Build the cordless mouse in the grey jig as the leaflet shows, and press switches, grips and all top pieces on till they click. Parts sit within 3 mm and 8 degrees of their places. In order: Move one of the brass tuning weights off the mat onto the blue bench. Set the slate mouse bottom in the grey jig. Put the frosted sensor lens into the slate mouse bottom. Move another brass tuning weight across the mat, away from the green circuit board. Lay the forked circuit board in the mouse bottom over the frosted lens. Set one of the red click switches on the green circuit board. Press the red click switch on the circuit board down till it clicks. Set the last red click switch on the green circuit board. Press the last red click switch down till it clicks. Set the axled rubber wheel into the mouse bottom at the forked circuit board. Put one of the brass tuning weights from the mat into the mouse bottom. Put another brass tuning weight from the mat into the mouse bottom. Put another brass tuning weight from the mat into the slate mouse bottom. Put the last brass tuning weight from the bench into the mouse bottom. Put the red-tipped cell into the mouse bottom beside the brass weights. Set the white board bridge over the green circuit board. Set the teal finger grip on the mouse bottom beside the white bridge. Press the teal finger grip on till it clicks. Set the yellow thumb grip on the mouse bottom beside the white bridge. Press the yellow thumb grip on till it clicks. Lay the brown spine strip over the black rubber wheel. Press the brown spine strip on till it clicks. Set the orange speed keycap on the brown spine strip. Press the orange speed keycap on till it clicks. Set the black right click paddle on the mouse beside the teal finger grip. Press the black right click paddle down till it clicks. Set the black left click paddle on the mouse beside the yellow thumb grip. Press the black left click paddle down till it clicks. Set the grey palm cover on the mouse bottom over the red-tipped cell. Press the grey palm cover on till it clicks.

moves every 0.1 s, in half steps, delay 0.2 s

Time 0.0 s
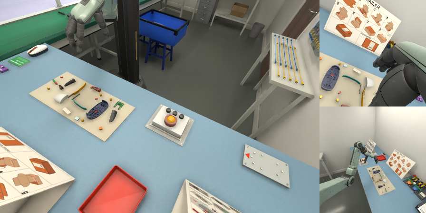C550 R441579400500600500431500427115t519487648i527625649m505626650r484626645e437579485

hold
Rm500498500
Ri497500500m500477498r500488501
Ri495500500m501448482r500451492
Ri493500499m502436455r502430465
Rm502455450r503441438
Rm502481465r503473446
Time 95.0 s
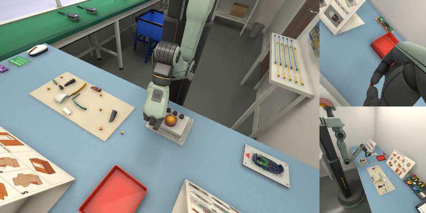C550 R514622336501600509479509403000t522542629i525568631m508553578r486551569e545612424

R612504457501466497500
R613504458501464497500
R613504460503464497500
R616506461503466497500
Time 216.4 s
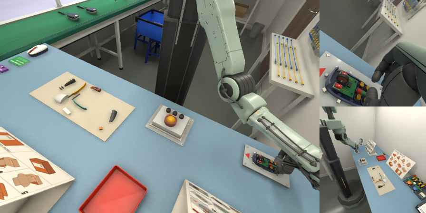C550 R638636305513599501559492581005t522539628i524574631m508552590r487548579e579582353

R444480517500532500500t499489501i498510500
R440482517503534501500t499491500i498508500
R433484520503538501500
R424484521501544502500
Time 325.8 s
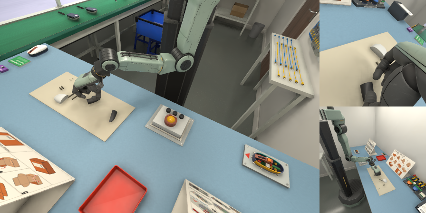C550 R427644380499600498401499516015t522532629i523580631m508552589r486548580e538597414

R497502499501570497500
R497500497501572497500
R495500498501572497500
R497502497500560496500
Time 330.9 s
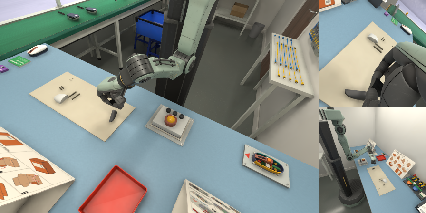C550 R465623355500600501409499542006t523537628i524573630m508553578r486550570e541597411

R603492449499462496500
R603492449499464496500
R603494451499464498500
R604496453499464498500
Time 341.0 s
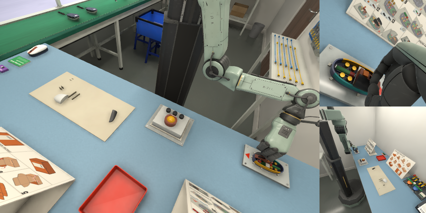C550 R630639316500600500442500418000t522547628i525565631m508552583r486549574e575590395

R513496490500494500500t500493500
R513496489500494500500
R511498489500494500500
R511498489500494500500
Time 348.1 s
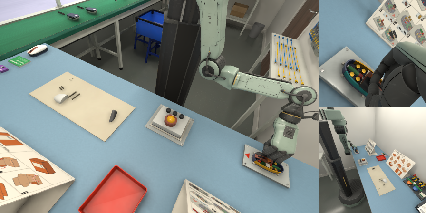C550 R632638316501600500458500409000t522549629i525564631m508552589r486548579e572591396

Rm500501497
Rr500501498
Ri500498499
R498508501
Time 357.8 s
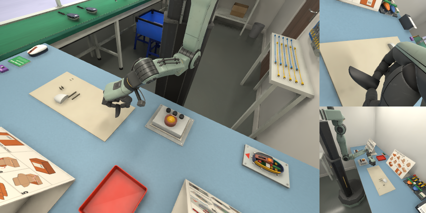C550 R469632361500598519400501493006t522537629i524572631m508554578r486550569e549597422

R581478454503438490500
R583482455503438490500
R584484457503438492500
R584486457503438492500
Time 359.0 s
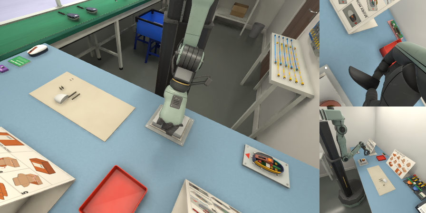C550 R523620333483597518491517402006t522537629i524572631m508554578r486550569e547597428

R587498464502438493500
R588500466502438493500
R588500466501438491500
R588500468501438491500
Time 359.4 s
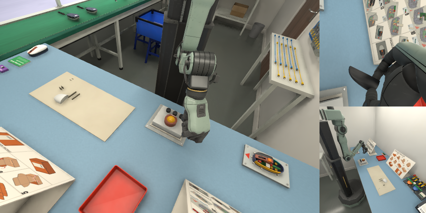C550 R542619325479597511537518409006t522537629i524572631m508554578r486550569e545597420

R588502468501438491500
R589504470501438491500
R589504470501438491500
R590506472499440492500
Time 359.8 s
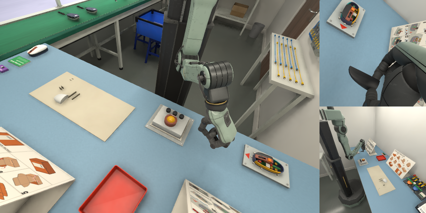C550 R562619318480598502576517437006t522537629i524572631m508554578r486550569e545597408

R590506472499440492500
R591508473499440492500
R591510475499440492500
R592510477499440492500
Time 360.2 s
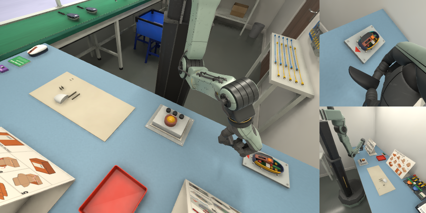C550 R579620312485599495595513472006t522537629i524572631m508554578r486550569e548595394

R592512477499440492500
R592514477501442491500
R591518480501442491500
R588520483498446490500
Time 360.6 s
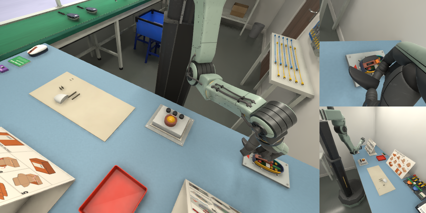C550 R602622306494599489597508523006t522537629i524572631m508554578r486550569e555590379

R582522485498448490500
R572524487499454492500
R562528489498462494500
R557530491498466494500
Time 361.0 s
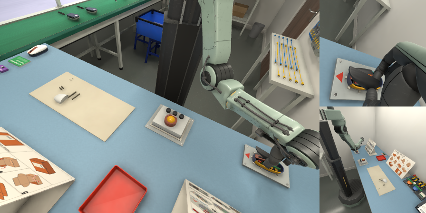C550 R622627303505599489579503561006t522537629i524572631m508554578r486550569e566581365

R545534495498472494500
R528540495498482494500
R514532499499492496500
hold
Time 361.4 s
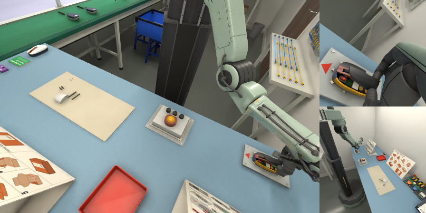C550 R634633301511599490561501579006t522537629i524572631m508554578r486550569e575571355

R500500500500500500500
hold
hold
R500502500
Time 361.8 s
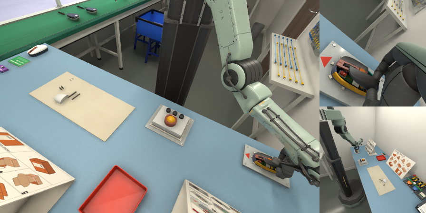C550 R637638301514599491557500582006t522537629i524572631m508554578r486550569e577568353

R497510499
R497518499
R499518498
R500516500
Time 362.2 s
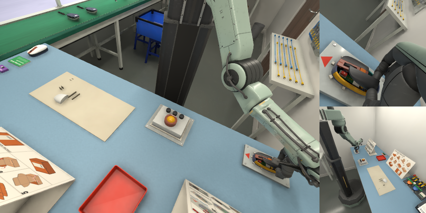C550 R637639301513599491557500582006t522537629i524572631m508554578r486550569e577568353

R501512502
R501508502
R501504502
R501504502
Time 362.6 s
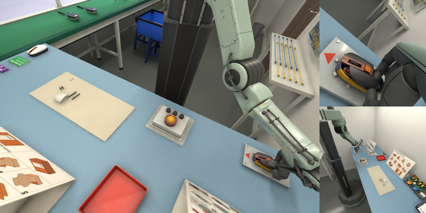C550 R637643300513599491557500582006t522537629i524572631m508554578r486550569e577567352

R501502502
hold
hold
hold
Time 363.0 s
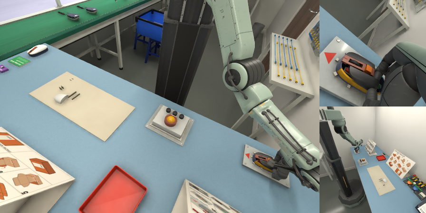C550 R637644301513599491557500582006t522537629i524572631m508554578r486550569e578567352

Rt500502499i500498499
Rt499500500i500499500
Rt500499500i500501500
hold
Rt501499500i500501500
Rt500498500i500502500
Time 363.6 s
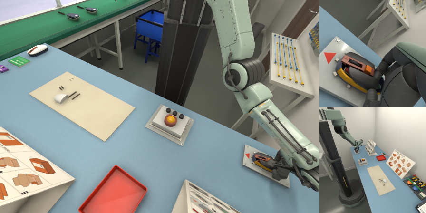C550 R637644301514599491557500582008t522536629i524573631m508554578r486550569e577567352

Rt500494501i499506499m500500501r500500501
Rt500496500i499506500m500499505r500499505
Rt500499500m500500507r500499507
Rt500502499m500500507r500499507
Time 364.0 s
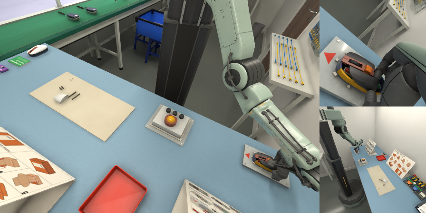C550 R637644301514599491557500582014t522532629i523577630m508553579r486550570e577567352

R502500499503512501500m500500506r500499505
R506500493507536506500r500499503
R509500490510554509500m499500503
R510500487513562510500r500500501
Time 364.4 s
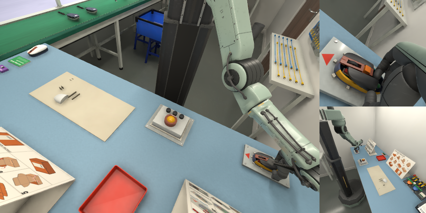C550 R637644301512599491563500578014t522533629i523580631m508553588r486549578e577568353

R507500484509550507500t500503500i501496499m500500501r500500501
R499500481503524503500t500505500i501494499
R494500485t500508500i501495500
Rt500508500i500495500
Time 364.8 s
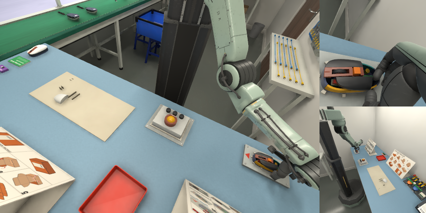C550 R638644298502600496588500548011t522535629i524578631m508553589r486548579e575572356

Ri500495500
R500500500500500500500t500499500
R500500500t500498500
Ri500500501
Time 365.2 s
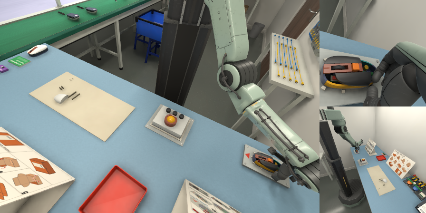C550 R638644296502600496588500548000t522543629i524571630m508553590r486548580e575571355

Rt500501499i500498499m500500499r500500499
Rt500501500i500499500m499500500r501500500
R497500503t500501500r500500501
R491500505t500503499i500498499m500500499r500500499
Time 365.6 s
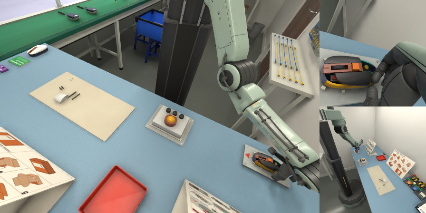C550 R638644296502600496588500547001t522541628i524569630m508553589r486548579e575571355

R486500508t500500501i500499500m500500501r499500500
R484500508t500502499i500498499m500500499r500500499
R486500508t500501501i500501501m500500501r500500501
R489500504t500501500
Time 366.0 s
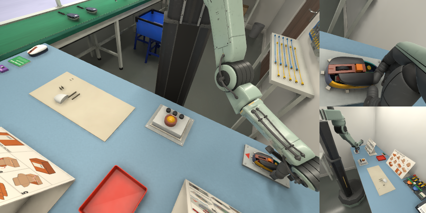C550 R636644297502600496588500547000t522543628i524568630m508552589r486548579e573572357

R491502504
R493500505
hold
R499500503
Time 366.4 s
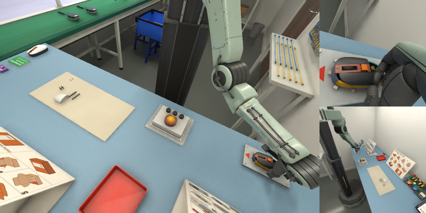C550 R633644298502600496588500548000t522544629i525569631m508552590r486548580e572575358

R499500503
R501500504
hold
hold
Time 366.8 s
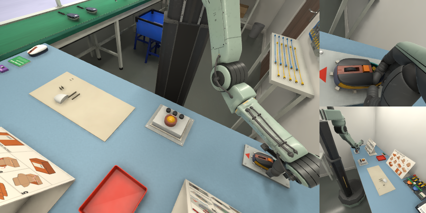C550 R633644299502600496588500547000t522544629i525569631m508552590r486548580e571575359

R500498500
R500494496
R502484495t500503500i500496500
R501470497t500505500i501495500
R493468505500486500500i501495500
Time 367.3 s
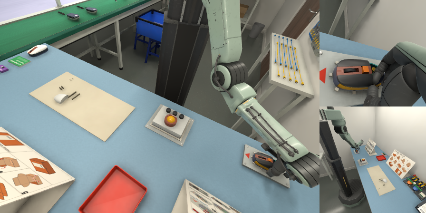C550 R633643299502600496588500548000t522544629i525569631m508552590r486548580e571575359

R482478514500462500500t500504500i500496499
R473492519500446500500t500500499i500498499r500500499
R472506522502440499500t500503498i500496498m500500497r500500497
R479510519503454501500t500501499i500497499m500500496r500500496
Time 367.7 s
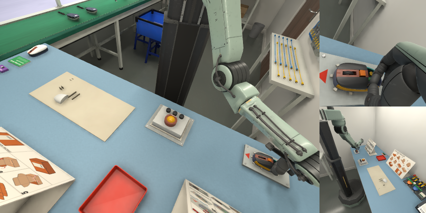C550 R632637300503600496581500559000t522548629i525564631m508552590r486548580e572574358

R491504510501478502500m500500496r500500496
R497500503i500498499m500500496r500501497
Rt500502499r500501498
Rm500500498r500501498
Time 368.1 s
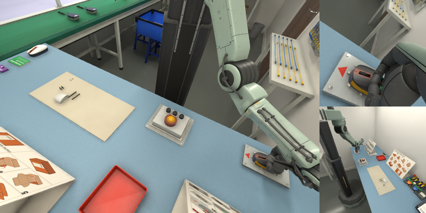C550 R627639304504600497558500581000t522548628i525563631m508553586r486548576e575570354

R498504501m500500499
R493508505500502500500
R492508507
R495506504
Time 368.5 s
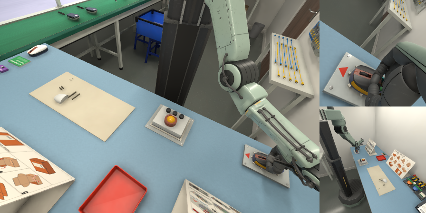C550 R627639304504600498558500582000t522548628i525563631m508553583r486550573e575570354

R498508501
R500516500
R500520500
R499522498
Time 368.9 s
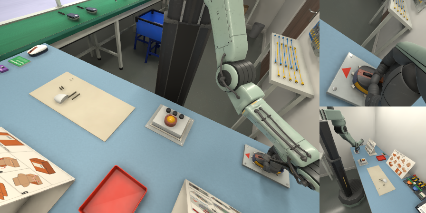C550 R626641305504600497559500581000t522548628i525563631m508553583r486550573e574571355

R501526497t500501499i500500501
R501532497
R501534497
Ri500501502
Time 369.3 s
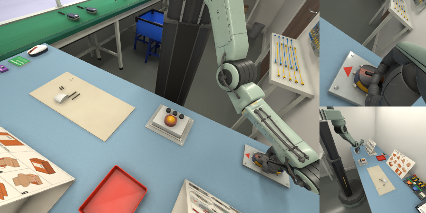C550 R626642305505600498558499581000t522547628i526562628m508553583r486550573e574570354

R499526498
R500514500t501501500i500502502
R500502500
R500490500t500501500
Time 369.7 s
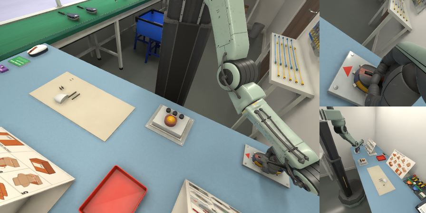C550 R626642305505600498558498581000t522547627i526562628m508553583r486550573e574569353

R502482499
R507482497t500502500i500499500
R509488495500498500500t500502499i500498499m500500498r500500498
Rt500502499m500500497r500501497
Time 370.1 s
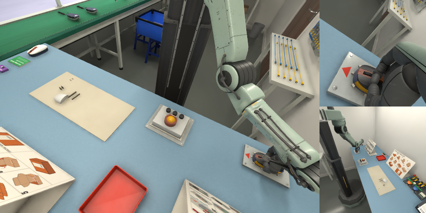C550 R626640304504600498559499581000t522547628i526564630m508553583r486550573e574571355

Rt500501500i500499500r500501498
Rm500501500r500500501
Rm500500501
R497502503m500500502
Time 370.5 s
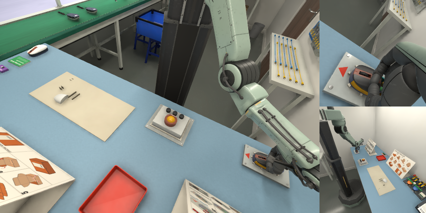C550 R627639304504600498558499582000t522548627i526563630m508553580r486550571e575569353

R493506505500502500500r500500501
R491510505
R495508504
R498510501i500498499
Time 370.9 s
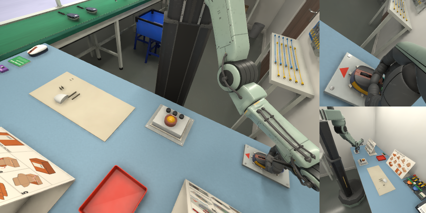C550 R627639304504600498558500581000t522548628i526564630m508553581r486550572e574570354

R500518500
R500522500
R499526498
R499534498i500500501
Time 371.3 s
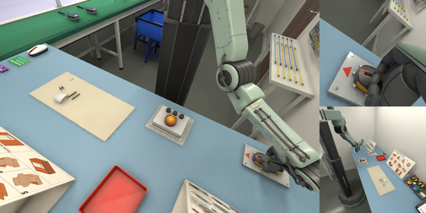C550 R626642305504600498559499581000t522547628i526563629m508553582r486550573e574571354

R499540498
R499542498
R499542498
R499534498
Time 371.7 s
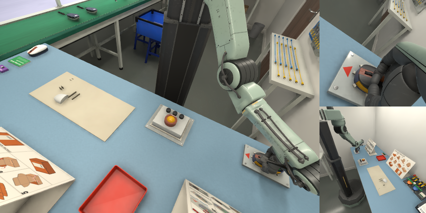C550 R626642305505600498558498581000t522547628i526562627m508553582r486550573e574569353

R499518498i499501503
R500502500t500501500
R500490500i500501502
R504482499
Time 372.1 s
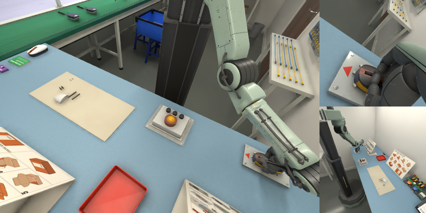C550 R626642305505600499558498581000t522547628i526562628m508553582r486550573e574569353

R509480495
R509488495498498501500t501502499i500498499
Rt501503499m500500499r500500499
Ri500497499m500500497r500500498
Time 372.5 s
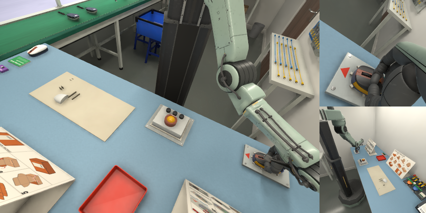C550 R627639304504600498558499581000t522547628i526564630m508553582r486550573e574570354

R500500500t500501500i500499500m500500498
Rm500500501r500499500
R501492502500504500500r500500501
R499480503500512500500
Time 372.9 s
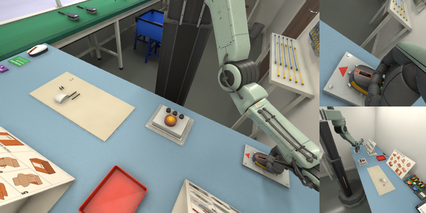C550 R627639304504600497558500582000t522548628i525563630m508553580r486550571e575570354

R498480501499528503500r500500501
R498490501497552503500
R500498504497568503500r500500501
R498500505497572503500
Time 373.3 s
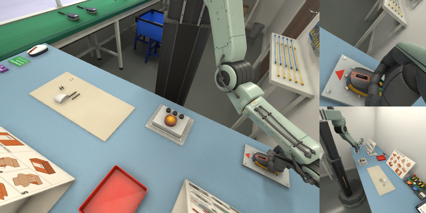C550 R627635304503600497566501575000t522548628i525563630m508553582r486550572e573573357

R500500504498570505500
R501500504498570505500
R501500502498570505500
R499500503500572506500m500500501
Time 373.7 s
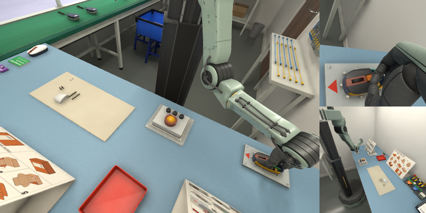C550 R627635304496600495595505530000t522548628i525563630m508553582r486550573e566584371

R499500503500570506500
R499502503500568504500
R499502503501568504500
R498502501502568506500
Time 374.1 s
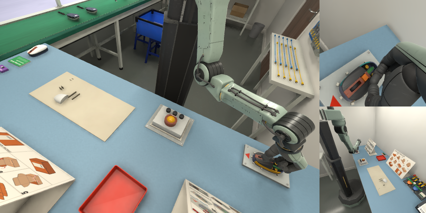C550 R626635305490599499597510477000t522548628i525563630m508553582r486550573e562590383

R500500500502568506500
R500500500504568505500
R498500501506568504500
R496502501506568504500
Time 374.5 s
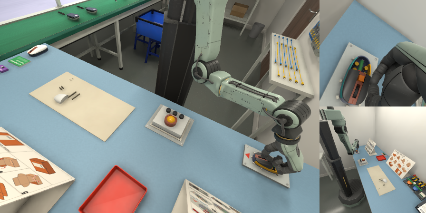C550 R626635306488599507572514432000t522548628i525563630m508553582r486550573e562592389

R498502501505570502500
R498500501505572502500
R496500501505572502500
R496502501504570500500
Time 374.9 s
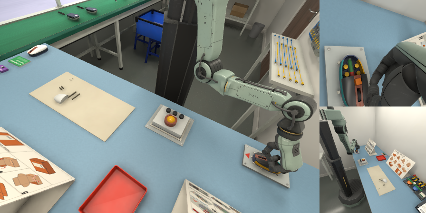C550 R625635306492598517527518405000t522548628i525563630m508553582r486550573e566591390

R494502502506570500500
R494502502506570500500
R494504502506564498500t501502499i500498499
R497514503504544499500
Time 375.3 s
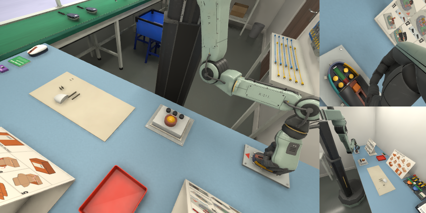C550 R625635307503597523474522406000t522548628i525563630m508553582r486550573e571589387

R498520501503522501500
R500514500
R500504500500502500500
hold
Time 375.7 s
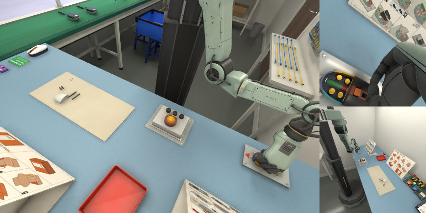C550 R624637307512597523444525421000t522548628i525563630m508553582r486550573e574587384

hold
R500506500
R500510500500498500500
R500510500
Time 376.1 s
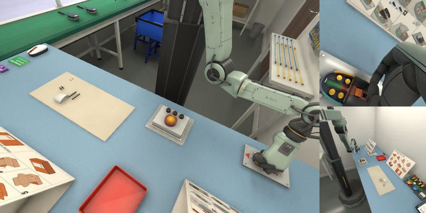C550 R624639307512597523443525422000t522548628i525563630m508553582r486550573e574587384

R500510500
R500514500
R500518500
R500522500i500499500
